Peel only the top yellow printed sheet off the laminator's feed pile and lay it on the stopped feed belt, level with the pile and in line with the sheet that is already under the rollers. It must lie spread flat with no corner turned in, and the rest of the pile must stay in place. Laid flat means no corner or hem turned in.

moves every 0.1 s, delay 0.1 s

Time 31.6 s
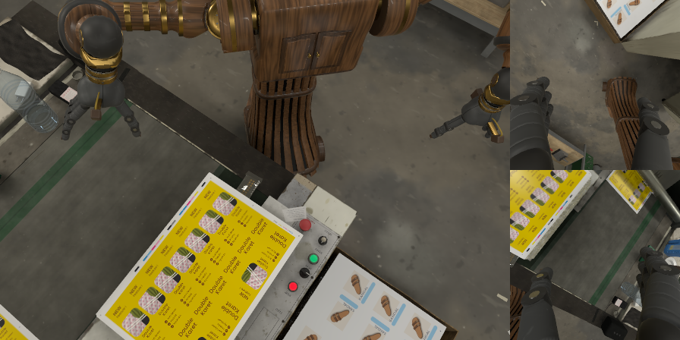C568 R415705357474590465405470492126t500425645i523574647m500574647r477574647e394704436 L646753380500600500401500485126t500576645i523426647m500426647r477426647e659651453

hold
Ri500503499r500503499
Ri500511495r500511495
Ri500517491r500517491
Ri500521487r500521487
Ri500516489r500516489
Ri500511492r500511492
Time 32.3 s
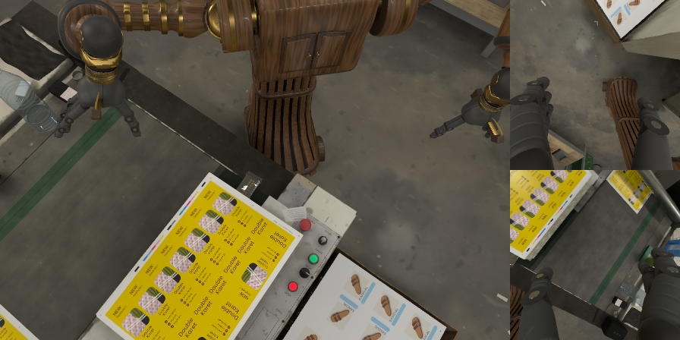C568 R415705357474590465405470492126t500425645i523589639m500574647r477589639e394704436 L646753380500600500401500485126t500576645i523426647m500426647r477426647e659651453

Ri500507495r500507495
hold
Rt500501500i500502498m500499500r500502498
R500499500t500509500m500491500
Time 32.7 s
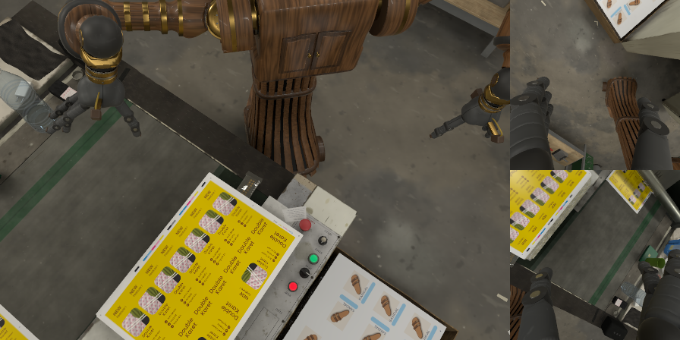C568 R415705357474590465405470492126t500424645i523602630m500574647r477602630e394704436 L646753380500600500401500485126t500576645i523426647m500426647r477426647e659651453

R500497500t500512500m500488500
R500496501t500511500m500489500
Rt500509499m500490499
Rt500507499m500489499
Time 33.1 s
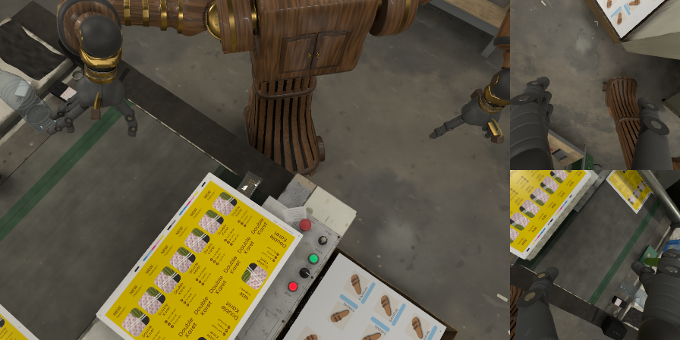C568 R415704357474590465405470492109t500435645i523598633m500562647r477598633e394699439 L646753380500600500401500485126t500576645i523426647m500426647r477426647e659651453

Rt500506500m500489500
Rt500507500m500488500
R500499500t500507500m500487500
R500497501t500508500m500488500e500495501 L500497501
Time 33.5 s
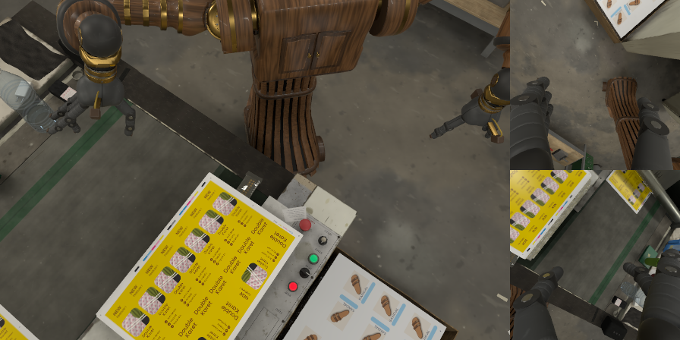C568 R415704357474590465405470492086t500443645i523598633m500547647r477598633e394699440 L646753380500600500401500485126t500576645i523426647m500426647r477426647e659651453

R500492501t500509500i500505496m500488500r500505496e500493500 L500492501e500493500
R500487500t500509500m500488500e500488499 L500487500e500487500
R500482500t500509500m500488500e500481501 L500482500e500482500
R500478500t500509500m500488500e502470506 L500478500e500480501
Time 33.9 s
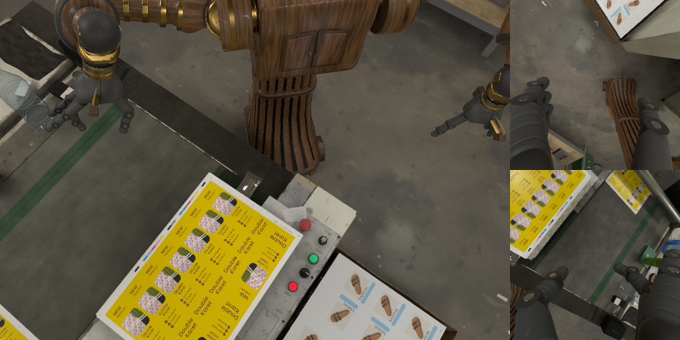C568 R415700357474590465405470492062t500452645i523601631m500532647r477601631e395693440 L646749380500600500401500485126t500576645i523426647m500426647r477426647e659646453

R501475500t500509500m500490500e504462511 L500475501e499478502
R501475501t500511500m500495500e503467507 L500476501e499479501
R500478501t500511500m500496500e500478501 L500479500e500479500
R500480499t500512500m500498500e500482499 L500480500e500481500
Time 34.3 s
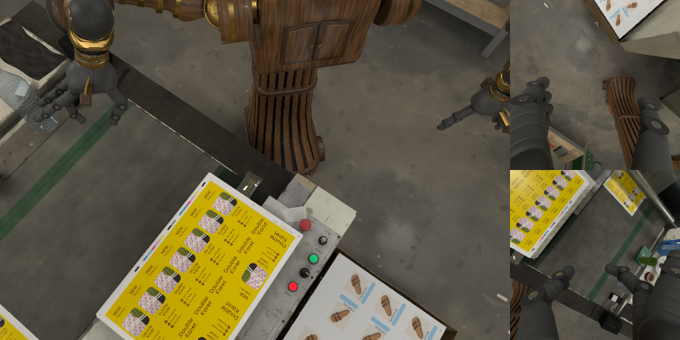C568 R415690358474590465405469492044t500461645i523602630m500522647r477602630e396681443 L646740380500600500401500485126t500576645i523426647m500426647r477426647e658639454

R500480499t500513500e500480500 L500480499e500480500
R500479500t500502499m500496499e500478501 L500479500e500480500
R500480501t500505498i500499501m500490497r500499501e499483498 L500480501e500480500
R500480501t500510497i500496503m500483494r500496503e500482499 L500480501e500480500
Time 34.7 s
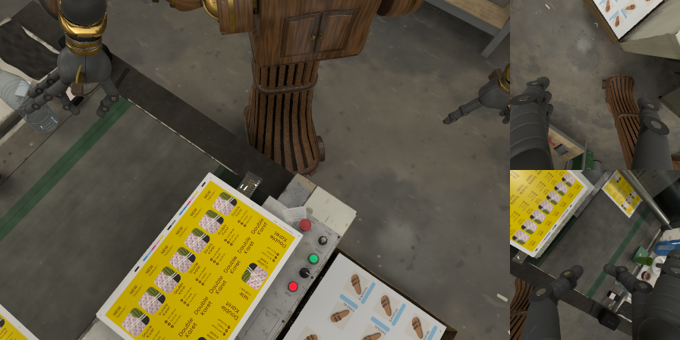C568 R415681357474590465405470492029t500473645i523602630m500520646r477602630e396672443 L646731380500600501401500485126t500576645i523426647m500426647r477426647e658630454

R500480500t500513496i500493506m500481492r500493506e500481499 L500481500e500481499
R500480500t500503501i500503498m500509503r500503498e500480500 L500480500e500480500
R500480500e500480500 L500480500e500480500
R500480500e500479500 L500480500e500480500
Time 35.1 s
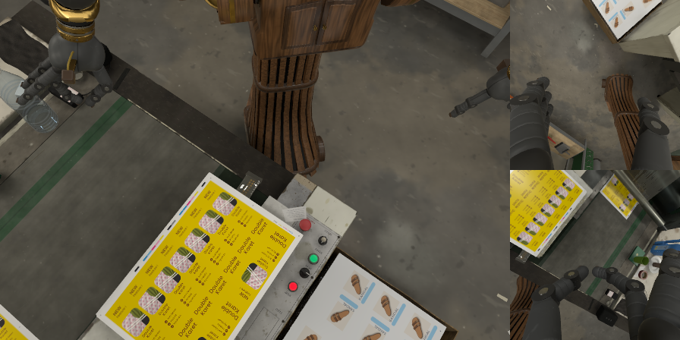C568 R415673357474590465405470492005t500482643i523598633m500505641r477598633e396663443 L646722380500600500401500485126t500576645i523426647m500426647r477426647e658621453

R500480500t500498501e500481499 L500480501e500480500
R500480501e500481499 L500480501e500480500
R500480501e500481500 L500480500e500480500
R500480500e500480500 L500480500e500480500
